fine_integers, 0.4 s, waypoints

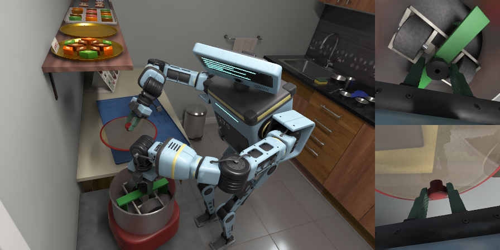R 567 -175 248, 57 7 -82, -12 99 0, 34. L 601 92 136, 0 0 -100, -52 85 0, 47. Base. Camera 804 648 870, -45 -68 -58, -86 49 10
56719,-17516,24802,-1580,25211,440,3443,60079,9214,13590,-8511,30227,31,4694,0,0,0

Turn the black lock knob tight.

56705,-17508,24812,-1579,25208,440,2556,60007,9227,13678,-20573,23735,42,4694,4,-2,-1
